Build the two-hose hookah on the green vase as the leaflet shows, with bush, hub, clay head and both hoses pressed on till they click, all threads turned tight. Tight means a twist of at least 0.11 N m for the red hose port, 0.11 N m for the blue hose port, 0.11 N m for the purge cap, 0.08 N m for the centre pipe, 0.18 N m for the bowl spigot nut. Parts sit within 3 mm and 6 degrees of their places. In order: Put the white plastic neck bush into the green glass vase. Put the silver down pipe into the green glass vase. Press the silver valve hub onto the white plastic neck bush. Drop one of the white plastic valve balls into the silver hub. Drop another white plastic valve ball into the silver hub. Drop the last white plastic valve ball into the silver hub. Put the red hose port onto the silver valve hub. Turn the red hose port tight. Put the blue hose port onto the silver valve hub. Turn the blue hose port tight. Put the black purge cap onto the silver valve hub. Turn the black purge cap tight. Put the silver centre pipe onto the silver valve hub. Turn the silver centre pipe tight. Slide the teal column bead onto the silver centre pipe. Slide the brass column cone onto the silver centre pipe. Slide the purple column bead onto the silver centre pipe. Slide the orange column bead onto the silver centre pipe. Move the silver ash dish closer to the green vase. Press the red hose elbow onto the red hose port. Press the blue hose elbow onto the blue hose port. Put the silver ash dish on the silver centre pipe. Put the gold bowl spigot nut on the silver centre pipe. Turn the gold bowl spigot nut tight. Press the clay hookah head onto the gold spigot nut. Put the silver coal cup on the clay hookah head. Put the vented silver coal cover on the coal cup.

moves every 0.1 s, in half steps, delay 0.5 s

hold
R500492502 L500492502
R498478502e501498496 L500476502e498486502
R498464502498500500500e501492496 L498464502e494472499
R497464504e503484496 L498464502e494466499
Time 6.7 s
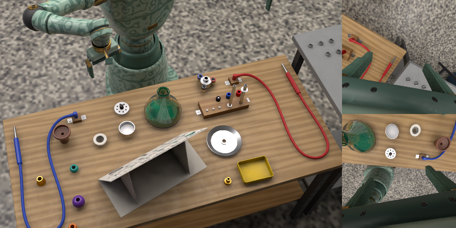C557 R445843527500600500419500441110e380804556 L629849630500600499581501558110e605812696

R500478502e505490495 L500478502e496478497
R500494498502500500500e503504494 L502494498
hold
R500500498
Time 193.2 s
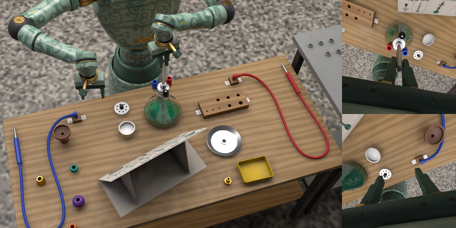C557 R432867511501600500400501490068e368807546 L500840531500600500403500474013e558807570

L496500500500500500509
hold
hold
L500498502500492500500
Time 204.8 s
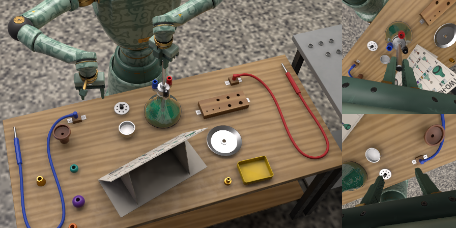C557 R432867511501600500400501490068e368807546 L500840531500600500568500427013e557783577

L498500500500612502500
L498500500500612502500
L498500500500612500500
L498500498500602500500
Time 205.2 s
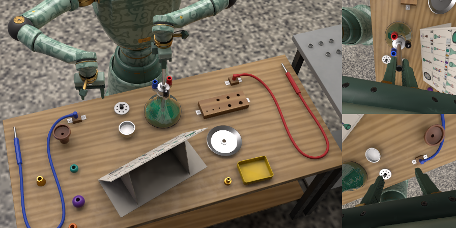C557 R432867511501600500400501490068e368807546 L500840531500600500494500400013e559792574

L498500498500586500500
L498500500500554500500
L496500502500520500500
hold
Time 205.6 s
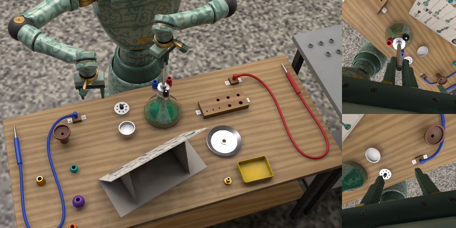C557 R432867511501600500400501490068e368807546 L500840532500600500421500439014e559802571

hold
hold
hold
hold
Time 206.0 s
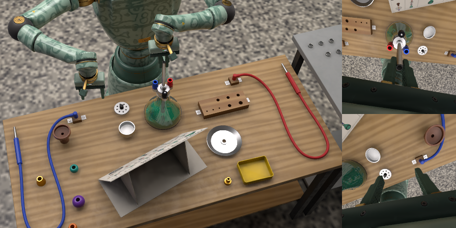C557 R432867511501600500400501490068e368807546 L500840531500600500401499486013e558806570

hold
hold
hold
hold
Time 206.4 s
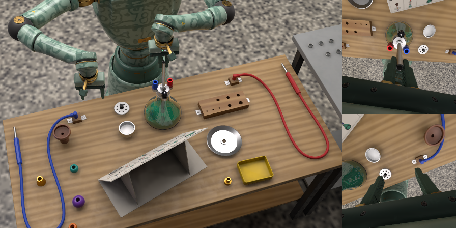C557 R432867511501600500400501490068e368807546 L500840531500600499401499487013e558806570

hold
hold
hold
hold
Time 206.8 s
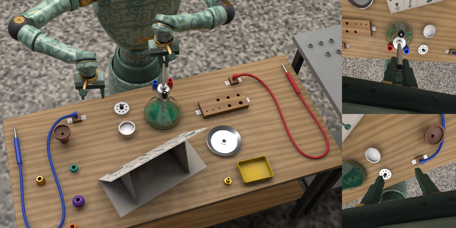C557 R432867511501600500400501490068e368807546 L500840531500600499401499487013e558806570

hold
L497500504500500500510
L497500504500500500509
hold
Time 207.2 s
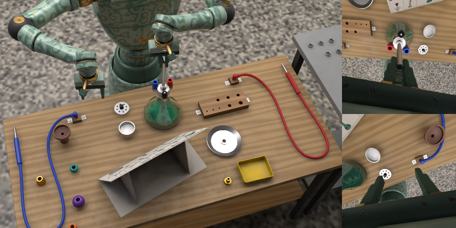C557 R432867511501600500400501490068e368807546 L500840531500600499401499487013e558806570

L500500500
R498504496500494502495 L500492500
R495510489498486504500 L500478502
R487524473495468509500 L500460502e494474503
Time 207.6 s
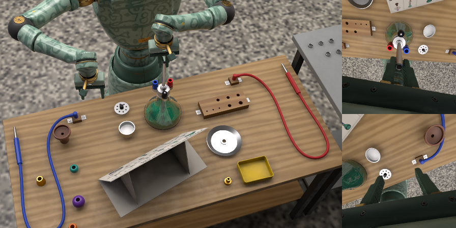C557 R432867511501600500400501490068e368807546 L500840531500600499401499487023e558806570

R478540452492448515500 L502442500e493464505
R472552435493432523500 L506422501e493434513
R467562425495418529500 L515400506e497410525
R464566420498412532500 L540420515e522430532
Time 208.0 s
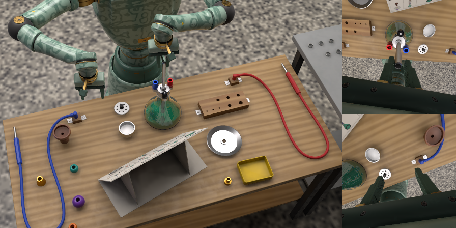C557 R432868510500600500401500487063e369808545 L500839531499600500401499487022e558804570

R464568418500412534500 L578474527e567470540
R466568417503414538500 L605520534502500502500e598506547
R466568419507414541500 L613546533
R466568419511414545500 L613554533
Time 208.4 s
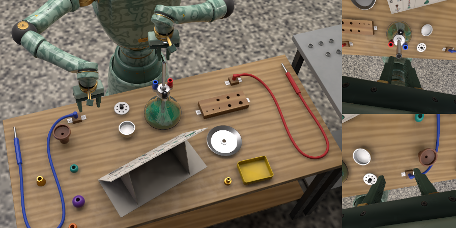C557 R427877498488599493416486447063e374814541 L501825531500600499401500487022e556791573

R467568423514418547500 L609556535
R470566435515426544500 L611556535
R475562447517434542500 L613556533
R483550462514448535500 L611556533
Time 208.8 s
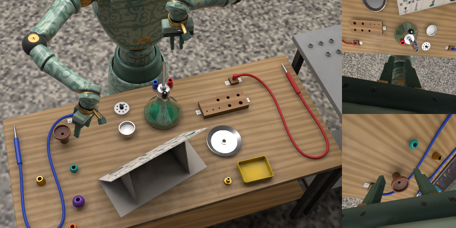C557 R419893480471594481473473408063e384824536 L519821537499600499401499487022e575790583

R491534479509466523500 L611556533
R497518492504482514500 L603564534
R500506498501492506500 L591578535
L568586532
